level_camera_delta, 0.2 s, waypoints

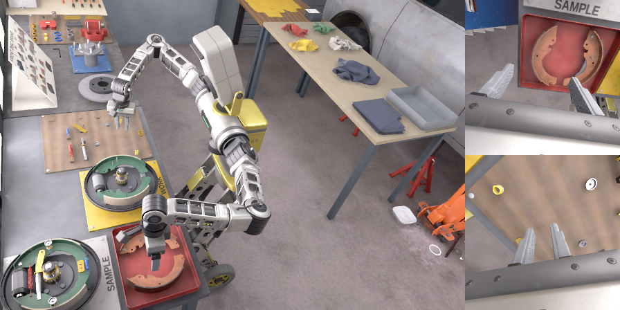R -298 1076 1230, 0 100 -1, -100 0 -5, 26. L -62 959 561, 0 100 0, -31 0 95, 90. Base. Camera 1165, 13 68 72, 98 -18 0

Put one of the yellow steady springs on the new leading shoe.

R484515550501485500500 L500500500500500500500 B500500500
